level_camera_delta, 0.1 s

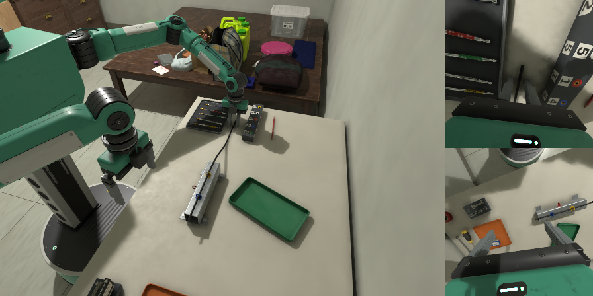R -209 502 405, 0 100 0, 42 0 91, 110. L 51 779 969, -3 100 -9, 96 0 -29, 25. Camera 1592, 0 70 72, 100 0 0

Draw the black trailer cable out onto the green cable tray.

R501500500 L499507500500500500494
